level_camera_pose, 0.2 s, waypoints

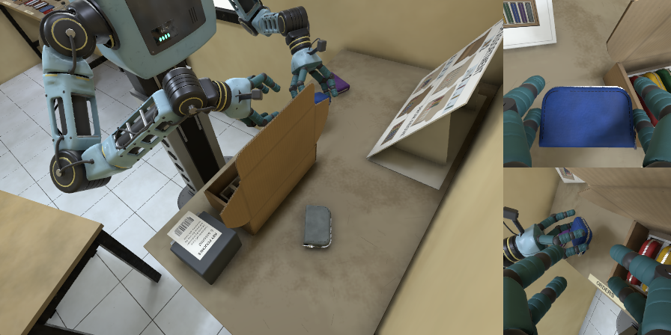R -25 422 528, 66 58 47, -12 70 -70, 43, tips 19 -30 131, 19 30 131, -19 30 131, -19 -30 131. L 104 519 646, 21 67 -71, -84 -24 -48, 86, tips 19 53 133, 19 -49 134, -19 -55 132, -19 55 132. Base. Camera 659, -12 78 62, 99 16 0
R494606382566558547488570430043t500500500i500500500m500500500r500500500 L526630412521567429416476452086t500500500i500500500m500500500r500500500 B500500500

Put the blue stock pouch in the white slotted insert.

Rr500499500 L522626409511556418408474470086t500501500m500507501r500493501
